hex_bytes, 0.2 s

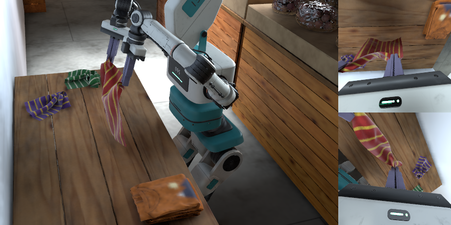R -215 723 1534, -23 97 -10, -91 -18 37, 2. L -132 722 1354, -22 97 -11, 42 -1 -91, 2. Base. Camera 1864, 3 53 85, 100 -6 0

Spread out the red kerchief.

800800800800800800FB5800800800800800800FAD800800942
